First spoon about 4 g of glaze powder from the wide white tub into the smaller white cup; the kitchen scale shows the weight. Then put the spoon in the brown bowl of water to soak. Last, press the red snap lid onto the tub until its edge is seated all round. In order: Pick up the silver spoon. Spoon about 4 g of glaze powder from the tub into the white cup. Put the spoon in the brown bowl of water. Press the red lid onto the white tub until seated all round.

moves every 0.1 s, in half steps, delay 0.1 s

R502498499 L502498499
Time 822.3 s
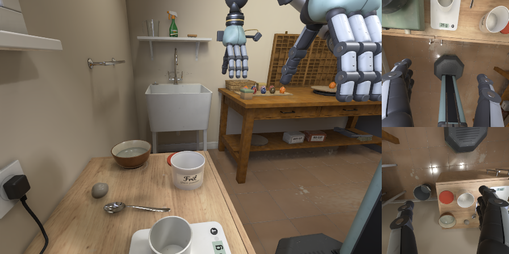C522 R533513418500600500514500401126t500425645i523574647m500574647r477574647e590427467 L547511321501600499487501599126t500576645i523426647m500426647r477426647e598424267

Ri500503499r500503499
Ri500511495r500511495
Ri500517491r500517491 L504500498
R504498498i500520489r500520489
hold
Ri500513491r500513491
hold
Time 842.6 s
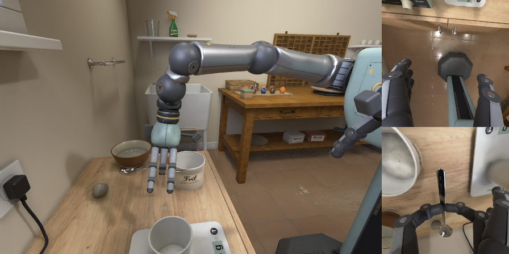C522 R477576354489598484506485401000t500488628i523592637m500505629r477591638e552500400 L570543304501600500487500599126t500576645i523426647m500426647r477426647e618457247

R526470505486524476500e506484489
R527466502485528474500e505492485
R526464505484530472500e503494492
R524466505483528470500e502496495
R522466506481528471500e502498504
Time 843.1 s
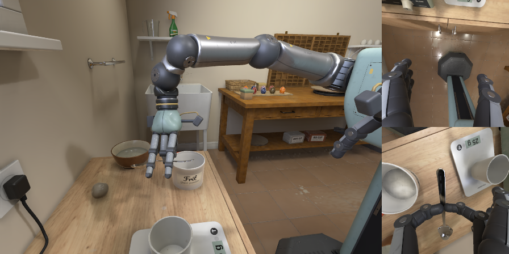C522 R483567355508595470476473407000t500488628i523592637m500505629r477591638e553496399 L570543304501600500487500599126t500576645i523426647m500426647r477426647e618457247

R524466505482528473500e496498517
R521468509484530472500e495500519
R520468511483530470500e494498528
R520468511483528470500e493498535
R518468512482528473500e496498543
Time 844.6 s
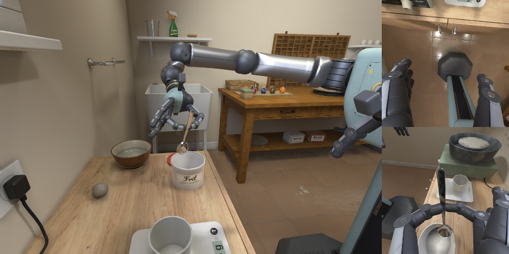C522 R494547363521550416404495473000t500487628i523592637m500505630r477591638e554509446 L570543304501600500487500599126t500576645i523426647m500426647r477426647e618457247

R506504510493514488500
R506500504495506493500
hold
hold
hold
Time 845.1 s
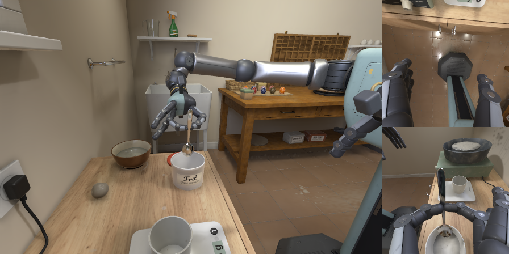C522 R495548364519546413402500479000t500487628i523592637m500505630r477591638e555514451 L570543304501600500487501599126t500576645i523426647m500426647r477426647e618457247

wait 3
R504498498
hold
R504498498
hold
hold
R504512498
R506530498501502502500
R508552499501504502500
R509568501501504502500
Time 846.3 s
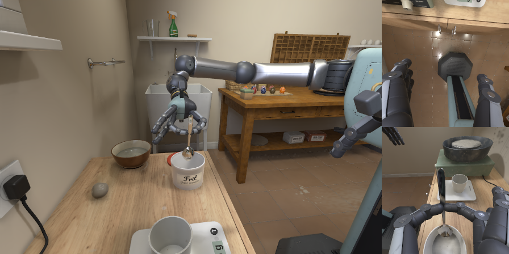C522 R495555364517546413402499480000t500487628i523592637m500505630r477591638e556519453 L570543304501600500487500599126t500576645i523426647m500426647r477426647e618457247

R508572499501504502500
R506566500501504502500
R504552500
R503544503503502501500
R503534503512500502500
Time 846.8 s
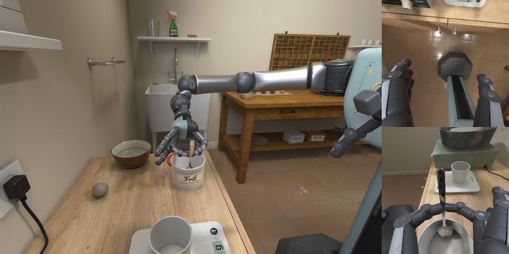C522 R496572364514547413402498483000t500487628i523592637m500505630r477591638e558528455 L570543304501600500487500599126t500576645i523426647m500426647r477426647e618457247

R503524503521500504500
R503516501531500507500
R503516503537500506500
R502516506539500506500r500505496
R501518508537500506500
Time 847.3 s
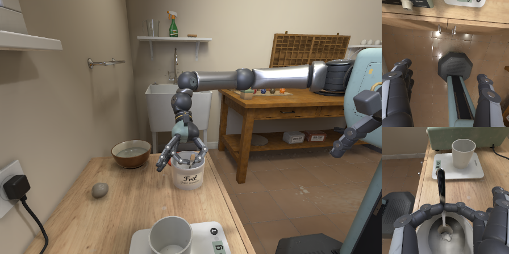C522 R496578365512570430402499482000t500487628i523592637m500505630r477591638e555521450 L570543304501600500487501599126t500576645i523426647m500426647r477426647e618457247

R499518509537500506500
R501516508536500504500e485460454
R503500497536500504500e486444445
R504486483537500506500e488430434
R506480478538500508500e491428421
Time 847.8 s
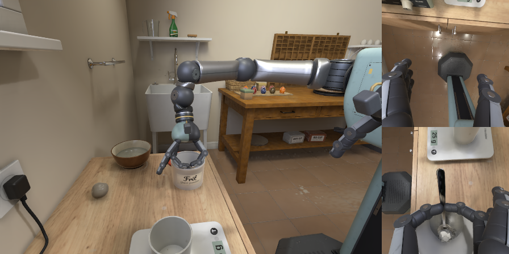C522 R496581366509590457402501482000t500487628i523592637m500505630r477592638e551508438 L570543304501600500487501599126t500576645i523426647m500426647r477426647e618457247

R505482481538500508500e496432411
R505490485537500506500e501442402
R505492485536500504500e507448391
R505488485537500506500e513458384
R506482482537498506500e520474379
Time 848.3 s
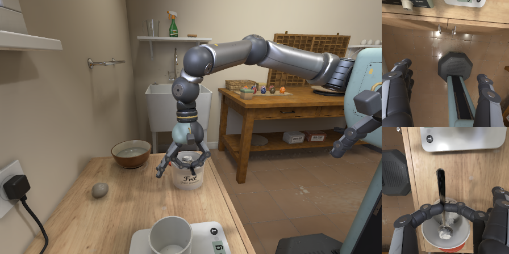C522 R496578362504600491401502483000t500487628i523592637m500505630r477592638e552493413 L570543304501600500487501599126t500576645i523426647m500426647r477426647e618457247

R512472476535494505500e529480376
R517466469531488507500e536480383
R524472464519476505500e531482422
R532484461508466503500e518484460
R535496464503462501500e511486485
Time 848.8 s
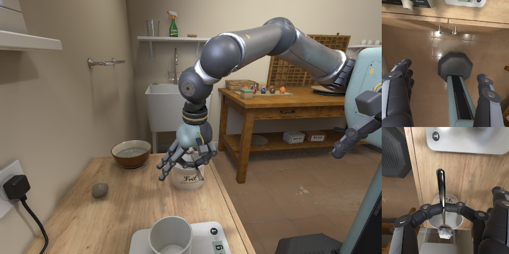C522 R501572353498599514406503467000t500487628i523592637m500505630r477592638e559486390 L570543304501600500487500599126t500576645i523426647m500426647r477426647e618457247

R534498467500464500500e509486490
R532498467499464498500e510486492
R530496468500462500500
R529498471500464500500
R529496475499464498500
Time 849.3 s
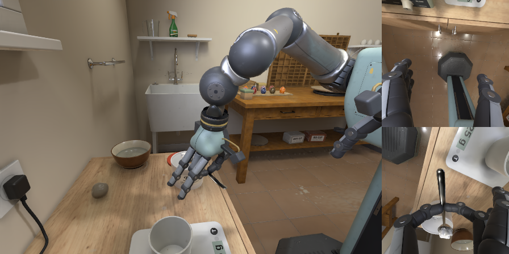C522 R509572343494599513423503436000t500487628i523592637m500505630r477592638e562481389 L570543304501600500487500599126t500576645i523426647m500426647r477426647e618457247

R526496479499464498500
R524496479498464501500
R522496480498462501500
R519496483500462500500
R517498484500464500500
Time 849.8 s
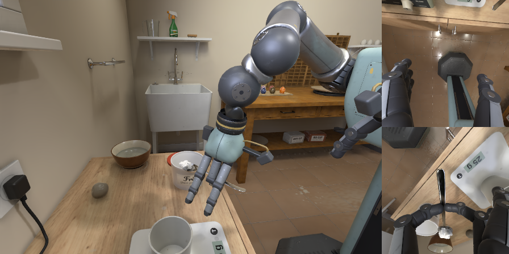C522 R514571337490599510450503414000t500487628i523592637m500505630r477592638e563478389 L570543304501600500487500599126t500576645i523426647m500426647r477426647e618457247

R515498485500464500500
R512496487500464500500
R510496487500464500500
R506496489498464501500
R504496490498462501500
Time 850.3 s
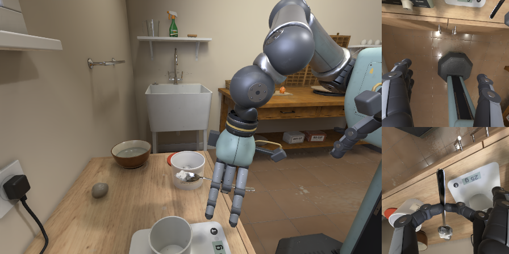C522 R517571332487599506483503402000t500487628i523592637m500505630r477593637e565475389 L570543304501600500487500599126t500576645i523426647m500426647r477426647e618457247

R501496491500462500500
R499496492500464500500
R496496491500464500500e497506499
R492498490500464500500e496510500
R490498491500462500500
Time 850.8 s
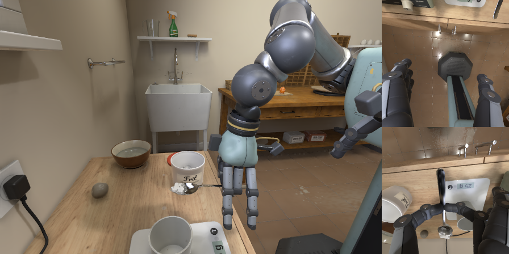C522 R516571329486599501518504402000t500487628i523592637m500505630r477593637e565475389 L570543304501600500487500599126t500576645i523426647m500426647r477426647e618457247

R487496490498462501500e495510498
R485494489498464501500e492516497
R482496488500464500500
R479496487500464500500
R479498487500466500500e495522487
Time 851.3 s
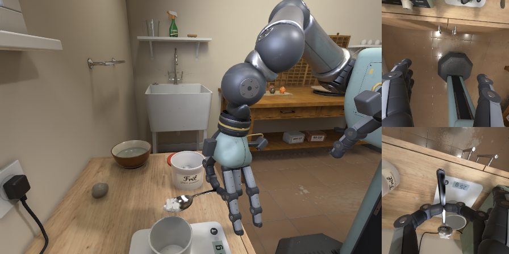C522 R510570325487599496551503414000t500487628i523592637m500505630r477593637e564477388 L570543304501600500487500599126t500576645i523426647m500426647r477426647e618457247

R483496490498472501500e492524490
R487496495498480501500e495516489
R495496498e499508492
R500498500e499506492
Re498506496
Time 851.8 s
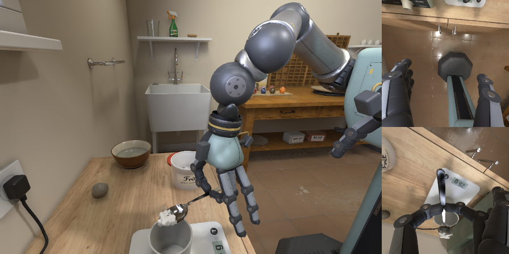C522 R507570323488599494563503423000t500487628i523592637m500505630r477593637e563480386 L570543304501600500487500599126t500576645i523426647m500426647r477426647e618457247

hold
hold
hold
hold
R502498504
R502498506
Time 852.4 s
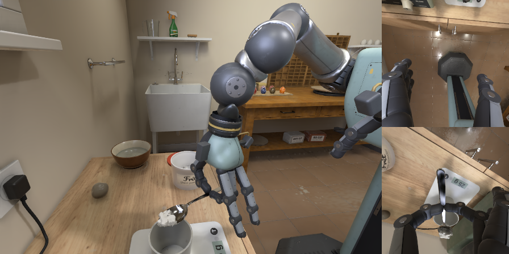C522 R507570323488599494563503423000t500487628i523592637m500505630r477593637e563480386 L570543304501600500487500599126t500576645i523426647m500426647r477426647e618457247

R502498506500498500500
hold
R501498502500500500500
hold
R503498501497502497500
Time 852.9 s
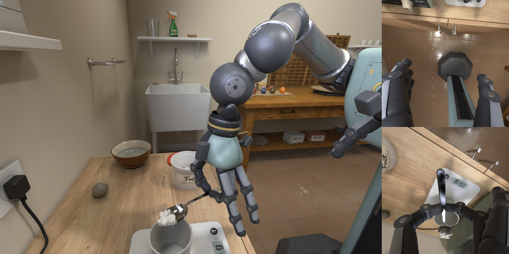C522 R507570324488599494564503423000t500487628i523592637m500505630r477593637e563480387 L570543304501600500487500599126t500576645i523426647m500426647r477426647e618457247

R503496501492502492500
R501498502488502486500
R503500501481504475500
R503500501474506468500
R503496501470506465500
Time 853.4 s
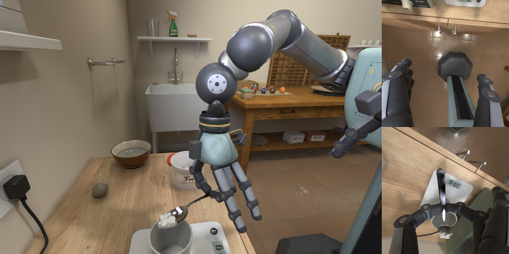C522 R508570323505598480560481422000t500487628i523592637m500505630r477593637e559485392 L570543304501600500487500599126t500576645i523426647m500426647r477426647e618457247

R501498502470506463500
R500498500469508461500
R500498500467508462500
R501498502467508462500
R501496502469510461500
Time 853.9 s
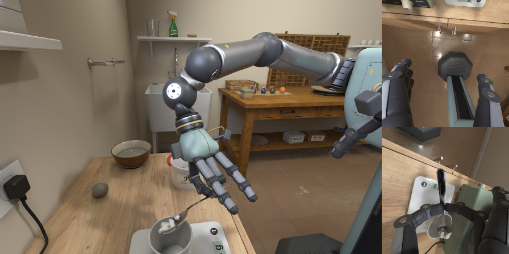C522 R508569322535580451540440431000t500487628i523592637m500505630r477593637e553499399 L570543304501600500487500599126t500576645i523426647m500426647r477426647e618457247

R500494500470512463500
R501492497470516463500
R502492499470516463500
R498490501470516465500i500501500r500504497
R498490501470518463500i500501499
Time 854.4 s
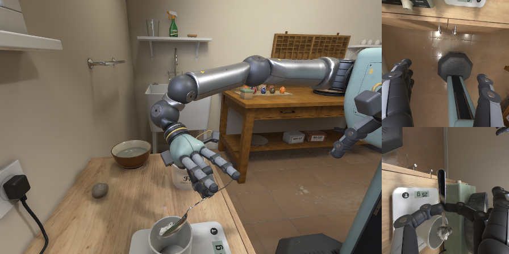C522 R507567321549547426506414449000t500487628i523593637m500505630r477593637e550515404 L570543304501600500487500599126t500576645i523426647m500426647r477426647e618457247

R498490501470518463500
R498490501470516465500
R497492503471516467500r500502498
R497494503474514468500i500501499
R499494503479510474500
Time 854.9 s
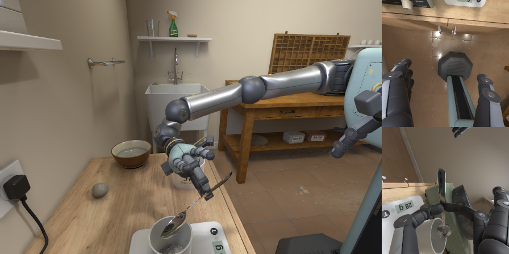C522 R505564321546508411470408476000t500487628i523593636m500505630r477595636e551530408 L570543304501600500487500599126t500576645i523426647m500426647r477426647e618457247

R501494502487508484500i500502499
R503496501492506490500r500504497
Rr500505496
hold
R503496503
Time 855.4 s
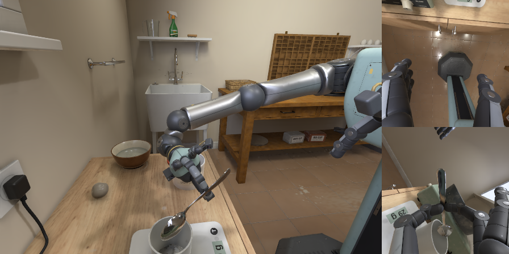C522 R505564321542498409461409484000t500487628i523595635m500505630r477596635e551535408 L570543304501600500487500599126t500576645i523426647m500426647r477426647e618457247

hold
hold
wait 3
R506496500
hold
hold
